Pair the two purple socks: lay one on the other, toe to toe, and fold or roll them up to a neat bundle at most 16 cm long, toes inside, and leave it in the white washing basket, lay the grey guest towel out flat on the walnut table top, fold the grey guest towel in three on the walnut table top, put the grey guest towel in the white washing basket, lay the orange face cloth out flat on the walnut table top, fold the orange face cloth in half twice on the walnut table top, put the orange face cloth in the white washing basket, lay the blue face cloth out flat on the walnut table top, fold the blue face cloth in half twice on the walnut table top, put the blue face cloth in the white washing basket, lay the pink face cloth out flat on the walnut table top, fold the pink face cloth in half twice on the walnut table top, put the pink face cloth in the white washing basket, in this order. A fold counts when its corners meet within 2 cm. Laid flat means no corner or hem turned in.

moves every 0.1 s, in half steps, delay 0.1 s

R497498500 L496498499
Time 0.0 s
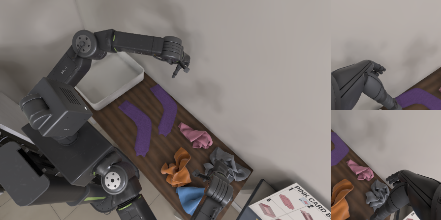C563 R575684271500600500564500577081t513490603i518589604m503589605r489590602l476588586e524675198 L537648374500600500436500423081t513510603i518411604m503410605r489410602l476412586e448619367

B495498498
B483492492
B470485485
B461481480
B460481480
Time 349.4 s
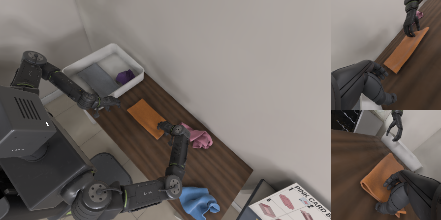C563 R529754338494600505426492567041t512512604i518566605m503566605r489567602l477568592e529694254 L453737364510599507415512449045t512490604i518432605m503432605r489431602l476430592e364674385

R498504499500500500500
hold
Ri500501500
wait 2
Rt501503500i500499500r500496500l500496500
R497502500t501508499i500496500m500499500r500494500l500494500
R494502501t501512499i500494500m500497500
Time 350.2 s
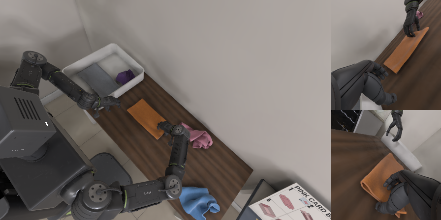C563 R529755338494600506426491567037t513515604i518565605m503566605r489564602l477565592e529695254 L453737364510599507415512449045t512490604i518432605m503432605r489431602l476430592e365674385

R493502502t501514498i499492500m500496500r500496500l500497499
R492502504t501512498i499492499m500496500r500496500l500497500
R492500504t500510498i500492499m500495500r500496500l500496500
R492500504t500507499i500492499m500495500r500496500l500496500
R492500504500500500500t500505499i500493499m500496500r500496500l500496500
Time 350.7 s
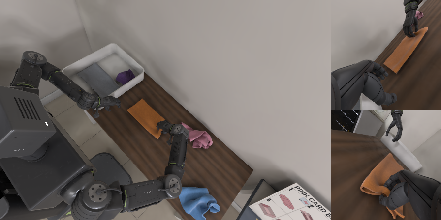C563 R527754340494600506426492567012t513532602i517556605m503558604r489556602l477558592e529695255 L453737365510599507415512449045t512490604i518432605m503432605r489431602l476430592e365674385

R493502502t501505499i500493499m500496500r500496500l500496500
R493500502t501505499i500494499m500496500r500496500l500496500
R495500504i500494499l500497500
R495500504t501507498m500497500r500497500l500497500
R495500504i500495499m500497500l500497500
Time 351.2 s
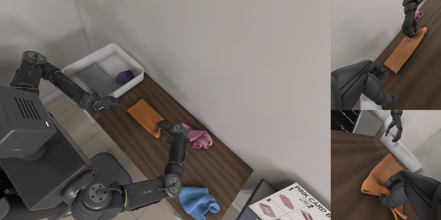C563 R526754340493600506426491567009t513531603i518552604m503554604r489551602l476553592e529695255 L453737364510599507415512449045t512490604i518432605m503432605r489431602l476430592e365674385

Rt501508497i500495499r500498500
R494500501t501509497i500495499m500497500
R494500501i500494499r500499500l501499500
Rr500499500
Rt501510497m500497499r500499500l500498500
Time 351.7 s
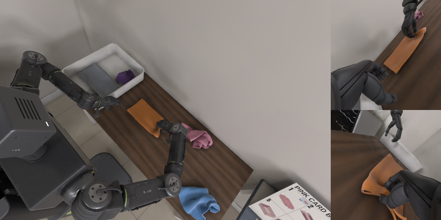C563 R525754341494600506426491567008t513531603i518550605m503552604r489548602l477550592e529695256 L453737364510599507415512449045t512490604i518432605m503432605r489431602l476430592e365674385

R497500500i499494498r500498500
Rt501511496m500497499
hold
Ri500494498
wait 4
R497496500500500497500
R493490502496500495500
R490480507490500490500
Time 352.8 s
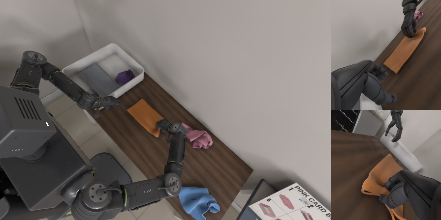C563 R525753342495600504426494567007t513531603i517550605m503552604r489547602l477549592e529695256 L453737365510599507415512449045t512490604i518432605m503432605r489431602l476430592e365674385

R484468511488500486500e514472518
R480458517485500484500t501511496
R476454519485500484500
R472452524486500485500
R468452526488500486500l500499500
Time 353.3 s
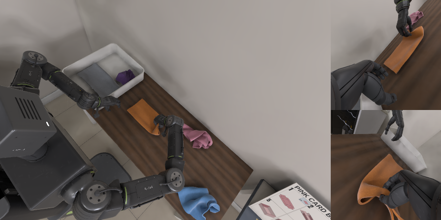C563 R521745345506600494426509567007t513531603i518550605m503551604r489547602l477549592e531688261 L453737365510599507415512449045t512490604i518432605m503432605r489431602l476430592e364674385

R464450531490500487500
R460450533488500489500
R461452535487500488500
R458454536488500486500e491458561
R458458536488500486500e491446566
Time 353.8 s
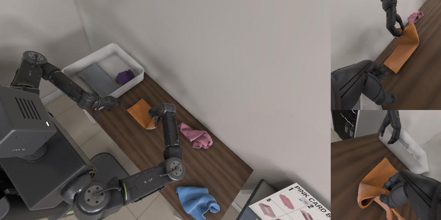C563 R513735353516598485428522565007t512531603i518550605m503551604r489547602l476548592e530682272 L453737365510599507415512449045t512490604i518432605m503432605r489431602l476430592e364674385

R460462533488500486500e487444563
R468470526490500490500e487454550
R478480519493500492500e487468540
R488488509e493480522
Re496492512
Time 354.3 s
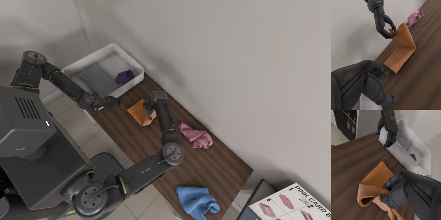C563 R507729358524595478430532564007t512531603i518550605m503551604r489547602l476548592e528672282 L453737365510599507415512449045t512490604i518432605m503432605r489431602l476430592e364675385

hold
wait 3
R501500496
hold
hold
hold
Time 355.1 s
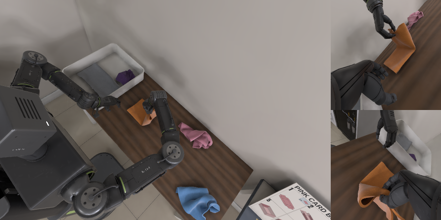C563 R507729358524595478430532564007t512531603i518550605m503551604r489547602l476548592e528672282 L453737365510599507415512449045t512490604i518432605m503432605r489431602l476430592e364674385

R493502502498500499500
R488504509498500496500
R477510517496500495500e479494534
R469516527495500494500e469488547
R463522532493500492500e461488555
R462524534493500490500
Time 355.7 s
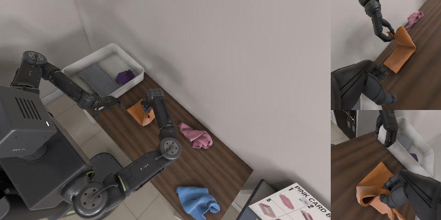C563 R502732363527593475431537562007t512531603i518550605m503551604r489547602l476548592e523670290 L453737365510599507415512449045t512490604i518432605m503432605r489431602l476430592e364674385

R463524532494500491500
R464524531494500491500
R465526529493500492500
R467526527493500492500
R468526526495500494500
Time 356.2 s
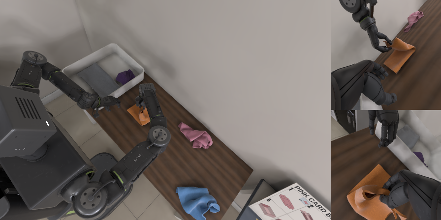C563 R495737369532590470433544560007t512531603i518550605m503551604r489547602l476548592e512672300 L453737365510599507415512449045t512490604i518432605m503432605r489431602l476430592e365675385

R469528524496500492500
R472528521498500493500
R474530521498500493500
R477528520496498495500
R478526519496498495500
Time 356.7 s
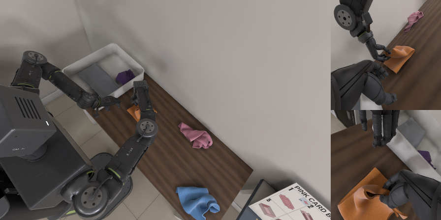C563 R489744375537587466436550558007t512531603i518550605m503551604r489547602l476548592e498676308 L453737365510599507415512449045t512490604i518432605m503432605r489431602l476430592e365675385

R483520512496500495500
R488514506
hold
R497502498 L501498496
hold
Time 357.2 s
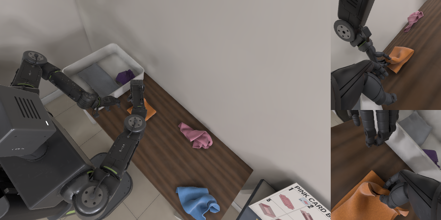C563 R486748378539585464437553557007t512531603i518550605m503551604r489547602l476548592e490677311 L453737365510599507415512449045t512490604i518432605m503432605r489431602l476430592e365675385

hold
hold
R497500498502500501500
R494502501505500504500
R492506504507500508500
R488508506508500509500
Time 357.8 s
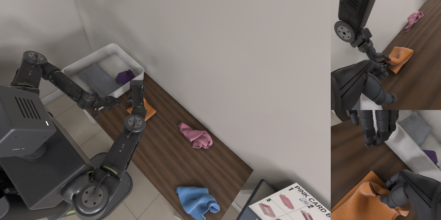C563 R485749379537586466436550558007t512531603i518550605m503551604r489547602l476548592e490678311 L453737365510599507415512449045t512490604i518432605m503432605r489431602l476430592e365675385

R489506504507500508500
R490504503506500505500
R494500501505500504500t501507498i500496499m500498500r500501500l500502500
R496498499t501499500i500501500m500501500r500505500l500506500
R496498499503500502500t500493501i500505500m500504500r500508500l500506500
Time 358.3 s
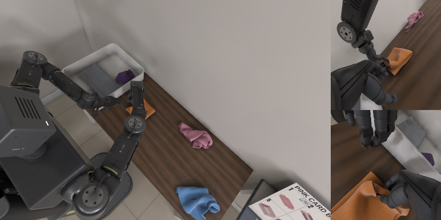C563 R483750380534589470434545560008t512530603i518551605m503552605r489548602l476550592e490679310 L453737365510599507415512449045t512490604i518432605m503432605r489431602l476430592e365675385

R494498501504500505500i500504500m500503500l500506500
R494496501505500506500t500490501i500507501m500506501r500507500l500508500
R493496502507500508500t500494501i500503501m500503501r500504500l500505500
R492496504507500508500t500494500i500506500m500505500r500506500l501506500
R494496505508500509500t500499500i500502500m500501500r500502500l501502500
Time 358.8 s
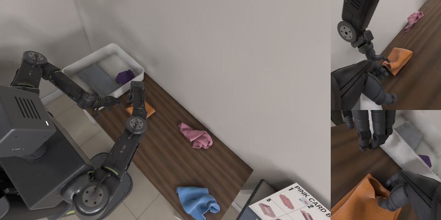C563 R481750382529592473432540561026t512520605i518558606m503558605r489559602l477560592e491679310 L453737365510599507415512449045t512490604i518432605m503432605r489431602l476430592e365675385

R491494506510500510500t500495500i500505500m500505500r500506500l500506500
R491494506510500510500t500498500i500502500m500502500r500502500l500502500
R492494504508500509500t500496500i500504500m500505500r500504500l500504500
R493496502
R496498499503500502500
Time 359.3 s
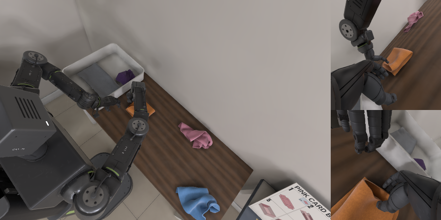C563 R479749384523595479430531564037t512515605i518564606m503565605r489564602l477566592e492680309 L453737364510599507415512449045t512490604i518432605m503432605r489431602l476430592e365675385

hold
R501498496502500501500
R501498496
hold
Rt501499500l500501500
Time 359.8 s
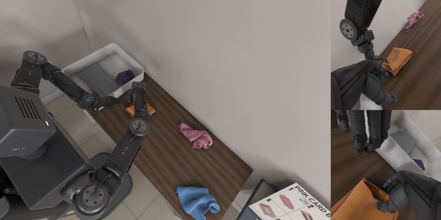C563 R479749384523595479429531564038t512515605i518564606m503565605r489565602l477566592e493680309 L453737365510599507415512449045t512490604i518432605m503432605r489431602l476430592e365675385

R498490496502500501500
R501480496505502504500i500501500r500501500
R504464495507506508500t500499500
R508454493510510510500
R512446491512514511500
R518446489513518512500
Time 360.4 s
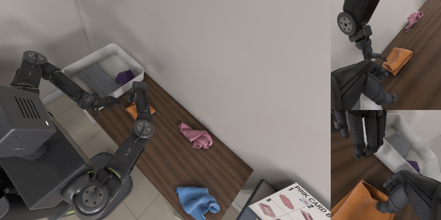C563 R480743384518597483431525568039t513513605i518565606m503565605r489566602l477567592e502679305 L453737365510599507415512449045t512490604i518432605m503432605r489431602l476430592e365675385

R535450484512522511500
R553456480510528510500
R571460473508534509500e568484446
R580466470510536507500e565484447
R571474473506532505500
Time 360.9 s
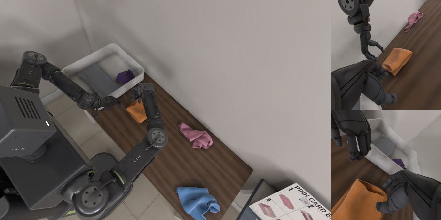C563 R490733381508599489445513582039t513513605i518565606m503565605r489566602l477567592e518676294 L453737365510599507415512449045t512490604i518432605m503432605r489431602l476430592e365675385

R553482480505524504500
R527490488
R512496494
hold
hold
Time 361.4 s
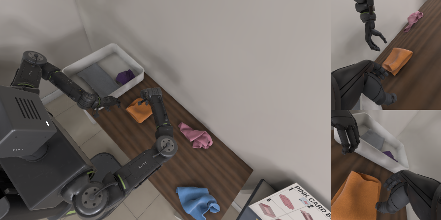C563 R499730378504600491456510589039t513513605i518565606m503565605r489566602l477567592e522675289 L453737365510599507415512449045t512490604i518432605m503432605r489431602l476430592e364674385

hold
R495502496498506499500
R492504497498514499500t500501500i500499500r500499500l500499500
R485510496496524499500t500506499i500497499m500498499
R481514498494534498500t500502500i500497500m500497500r500498500
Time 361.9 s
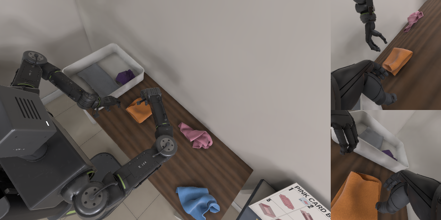C563 R497732378504599489466512593035t513516604i518563605m503564605r489565602l477566592e522675289 L453737364510599507415512449045t512490604i518432605m503432605r489431602l476430592e365674385

R477518498492540497500t500503500i500498500m500499500r500498500l500498500
R475518496492542497500t500507499i500496500m500498500r500497500l500497500
R478518496493540500500t500501500i500499500m500499500
R480520497493538500500t500505499i500496499m500497499r500498500l500498500
R481520498493536500500t500498500i500499500m501500500e481502518
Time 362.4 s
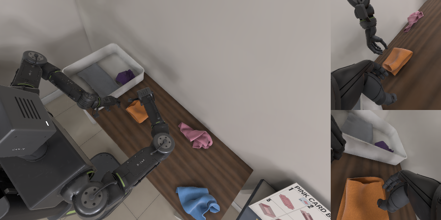C563 R492736377500598482496518598027t513521604i518559605m503561605r489561602l477563592e519676292 L453737364510599507415512449045t512490604i518432605m503432605r489431602l476430592e365675385

R484520498493534500500t500503500i500498500m500499500r500498500l500498500
R484520498494530501500t500498501i500501501m500499501l500499500
R487520498496526499500t500501500i500499500m500499500l500499500
R488520499497520500500t500507499i500496499m500498500l500499500
R491518498497516500500t500499500i500499500r500499500
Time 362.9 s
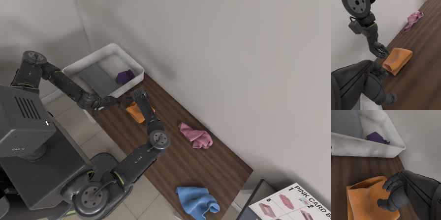C563 R489740377496598478515522596024t513522604i518557605m503560605r489560602l477562592e515677295 L453737365510599507415512449045t512490604i518432605m503432605r489431602l476430592e365675385

R494520498497512500500
R497520498497508500500t500497501l500499500
R498522499497506500500m500499500
R498524499t500499500m500501500
R498524499500504500500t500501500m500499500
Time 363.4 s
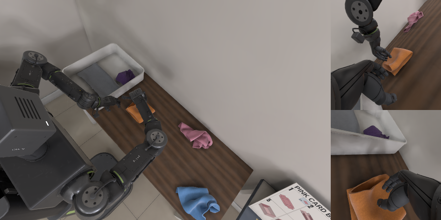C563 R488746378494597476521525595026t513520604i518558605m503559605r489559602l477560592e512680297 L453737365510599507415512449045t512490604i518432605m503432605r489431602l476430592e365675385

R500524500500504500500t500501500
R500522500t500501500
R502518501500502500500r500499500l500499500
R502512501
R502508501
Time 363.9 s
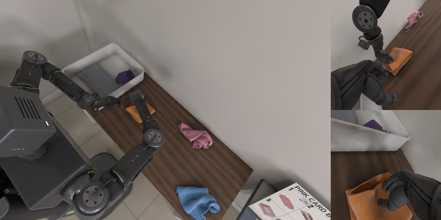C563 R488750378494597476523525594024t513521604i518557605m503557605r489558602l477560592e510683297 L453737364510599507415512449045t512490604i518432605m503432605r489431602l476430592e365675385

R500504503
R502502504
R504500508
R504500511r500501500
R504500511m500502501e484508508
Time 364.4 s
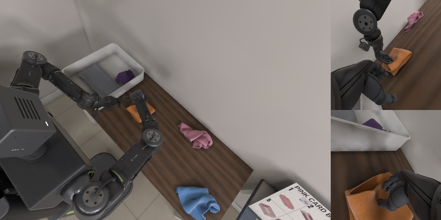C563 R489751380494597476523525594023t513521604i518556605m503557605r490557602l477560592e508683299 L453737364510599507415512449045t512490604i518432605m503432605r489431602l476430592e365675385

R504500511i500502500e482512507
R504500508i500503500
R502500504i500503501r500501500
R502500501
Rm500502501
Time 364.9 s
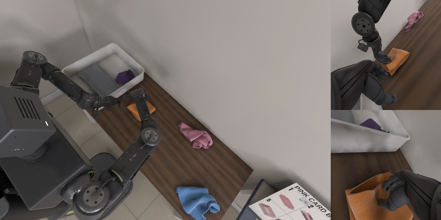C563 R489751382494597476523525594023t513521604i518557605m503557605r490558602l477560592e506684300 L453737364510599507415512449045t512490604i518432605m503432605r489431602l476430592e365674385

hold
Ri500503500
hold
Rt500499500r500501501
R504494495i500503501
R508486493503498500500i500504501m500503500r500502500l500501500 L501500498499500502500t500499500m500501500r500501500l501501500
R516472489506494499500r500502500 L506500502499498502500
R525460484507490498500t500499500i500503500m500503500l500502500 L510498503498496503500r500502500l500502500
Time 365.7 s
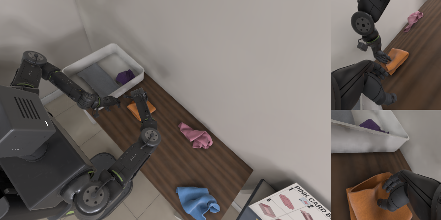C563 R490749382494597477523524594027t513521604i518560606m503559606r490559602l477560592e508683298 L453737365510599506415511449045t513489604i518432605m503432605r489432602l477430592e365675385

R531454479508486499500i500501500m500500499 L515498506498494503500t500494500i500503500m500501500
R535454474508482499500t500498500i500499500l500502500 L521500508498494503500t500498500i500502500m500503500r500502500l500502500
R539460469508480499500m500499500 L528500513500492503500t500497500m500502500r500502500
R544464465508478499500t500498500i500500499m500501500r500502500l500502500 L534500515502490501500t500493499i500504499m500503499r500504500l500503500
R551468459510472500500t500498500 L549502522500486500500t500501500i500501500m500501500l500503500
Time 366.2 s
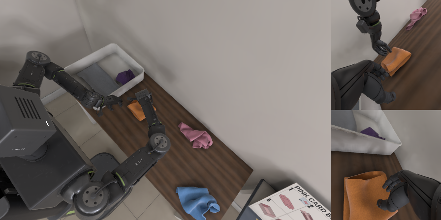C563 R499740377499599483509517598029t513519604i518560606m503560605r490561602l477563592e519680290 L458737368507600505418509444037t513484604i518435605m503435605r489435602l477433592e371676386

R559472452509466502500t500498500i500502500m500502500r500502500l500502500 L564504528501482498500t500497500i500502500m500502500r500505500l500505500
R564474445509460502500t500498500e552484434 L579504532501480498500t500500501r500502500l500502500e580518508
R565476444509458502500t500498500i500502500m500502500r500502500l500502500e548484433 L585506534501478498500t500496500i500504500m500505500r500504500l500504500e585518504
R561480446509462502500t500498500e539488439 L581508532502480497500i500504500m500505500e583516500
R553484453509466502500 L571508526504482498500t500497500i500504500m500504500
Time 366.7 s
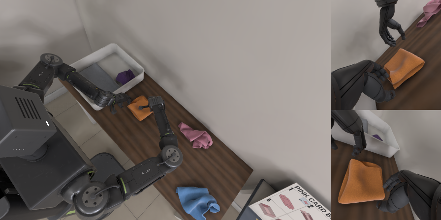C563 R511735367502599490484510598034t512516604i518563605m503563605r490563603l476565592e531677275 L473739374507600506426509433030t513481604i518438605m503439605r489440602l477439592e387680388

R541488463506474502500 L547510518504488498500t500498500i500501500m500501500
R527492475503484502500 L526514509t500493499i500503500m500501500
R515494484502490501500 L510518503502498497500t500499500i499500500
R508496489 L503522500504500495500t500495499i500503499m500503499
R506498492502496501500 L498528499t500503501i500501500m500501500
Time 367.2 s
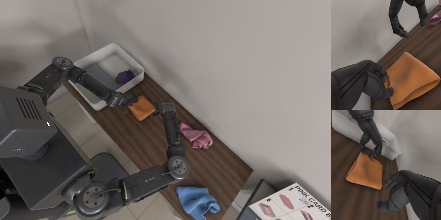C563 R519733361502600494468506595036t512515604i518563605m503563605r490564603l476566592e534677268 L481742378508599508431511429022t513477604i517442605m503442605r489442602l477440592e393683387

R506498492502496501500 L497534498502500497500
L497536498502500497500i500499501
R502498494 L498536499504500498500m500499500
L497528498504500498500
L498520499
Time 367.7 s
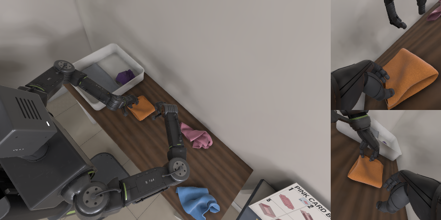C563 R520732360501600495466505594036t512515604i518563605m503563605r490564603l476566592e534677267 L481749378510599511431514429024t513479605i518442606m503443605r489442602l477440592e393687385

L500510497
L500504497
hold
hold
L500500500499500502500t500502500m500499500r500499500
L502500501495498504500t500504500i500498500m500498501r500498500l500498500
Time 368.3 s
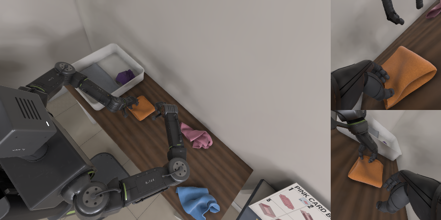C563 R520732360501600495466505594036t512515604i518563605m503563605r490564603l476566592e534677267 L481751378510599511431514429024t512479605i518442606m503442605r489441602l477440592e393688384

L503502502492498507500t500505500i500497500m500496501r500497500l500497500
L504504505490498510500i500498500m501497500r500498500l500498500e516488505
L504504505489498512500t500507500i500495500m501494500r500497500l500497500
L505502506489498512500i500496500m500495500r500498500l500498500
L505502506492498507500t501510500i500492500m500492500r500496500l500495500
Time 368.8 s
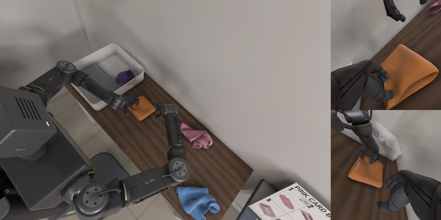C563 R520732360501600495466505594036t512515604i518563605m503563605r490564603l476566592e534677267 L482752379503600504432505427032t512483604i518439605m504438605r489437602l477436592e396686385

L504500505495498504500i500494500m500494500r500498500l500497500
L504500505t501511500i500490500m500491500r500495500l500495500
L504500505499498502500r500497500l500497500
L505502504t500511499i500490499m500491500r500495500l500496500
L505502504500498500500i500491499m499492500r500496500l500497500
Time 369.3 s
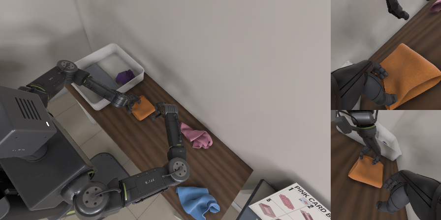C563 R520732360501600495466505594036t512515604i518563605m503563605r490564603l476566592e534677267 L483752380501600501433501426053t513495604i518429605m504429605r489432602l477430592e397685385

L504502505500498500500t500507499i500491499m499492500r500495500l500495500
L504500505t500501501i500491500m499492500r500494500l501497500
L504500505500498500500t500498501
L504500505500498500500t500499501i500493500m500494500r500495500l500496498
L504500505i500496500m500497501
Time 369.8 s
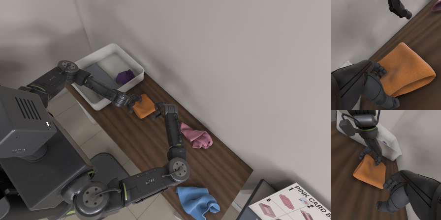C563 R520732360501600495466505594036t512515604i518563605m503563605r490564603l476566592e534677267 L484752381501600501434501425068t513499604i517418605m503418604r489424602l477424591e398685385

L502500504499498502500t500503500i501496499m500497500r500495500l499494498
L502500504m500499500
L504500505500498500500t500504500i501496499m500497500r500496500l500494498
L504500505500498500500i500497500m500498501
L504500505t500503500r501498500l500498499
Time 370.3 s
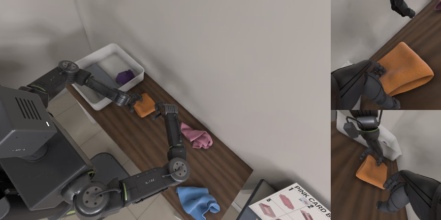C563 R520732360501600495466505594036t512515604i518563605m503563605r490564603l476566592e534677267 L485752382500600501435501424077t513503604i518414604m503414605r489418603l477418589e399685385

L502500504500498500500t500503500i500497500m500498501r501497500l500498499
L502500504t500503500r500497500l500497499
hold
L502500501i500501500m500499500
hold
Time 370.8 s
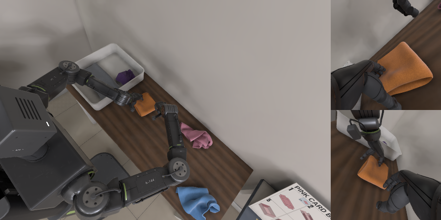C563 R520732360501600495466505594036t512515604i518563605m503563605r490564603l476566592e534677267 L485752383501600501435501424081t513507604i518412604m503413606r489415603l477416588e400685385

Lm500500499
Li500501501
Li500502501
Lm500500501
L500500497499498502500i500502501m500501501
R501498496 L498500493
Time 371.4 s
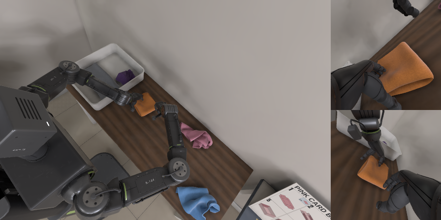C563 R520732360501600495466505594036t512515604i518563605m503563605r490564603l476566592e534677267 L485752383500600501436501423081t513507604i518413605m503413605r489415603l477416588e400686385

R503498492502502501500i500501500m500501500 L495500486497498500500
R508496489503504500500 L491500473496496502500i500502501
R514496485504506501500t500499500r500501500l500501500 L489500462495494504500m500502500
R517496480504508501500 L488500453495492504500
R522496477504510501500 L487500450496492505500e514506495
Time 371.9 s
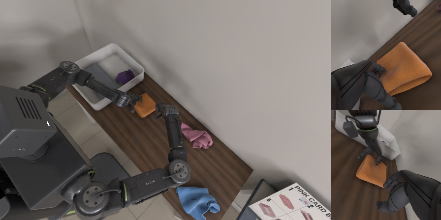C563 R522732358501600497469503595037t512515604i518564605m503564605r489565602l476566592e535677264 L484752378499600499439499421081t513507604i518414605m503413605r489415603l477416588e400687384

R524496475504510501500 L486500449496492505500i500502501m500503501
R525498474504510501500m500501500 L484500448498492503500
R526498472504510501500 L485500446496492502500e516504495
R527498471506512502500t500499500i500501500r500501500 L485502446497494500500e526490499
R527498468506512502500 L488502446499494502500e541470506
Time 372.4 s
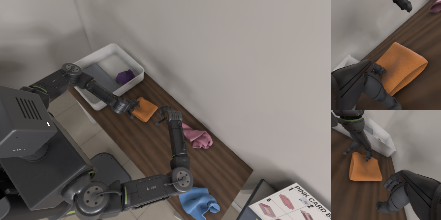C563 R528732352500600501477499597038t512514604i518564605m503565605r489565602l476566592e537677256 L481751367498600497444497417079t513507604i518416606m503414606r489415603l477416588e403687383

R527500465506512502500l500501500 L488502446499494502500m501502500e557450508
R529500462504514501500 L487500448499494502500i500499500e568436506
R529500459504514501500 L487500450499492502500e574430501
R528500456504514501500 L486502452e575434494
R525498457504514501500 L487502455499494502500e571446486
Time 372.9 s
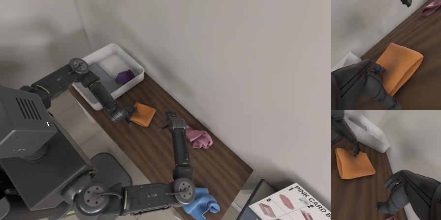C563 R534732345499600505486495599039t512514604i518565605m503565605r489566602l476567592e538677246 L479752357499600497448497415080t513507604i518414605m503414605r489415603l477416588e417675384

R521498466504510501500 L489500464i500501500e555456487
R514498475503508500500 L492500474499496502500e540472487
R505500486
R502500494500502500500
hold
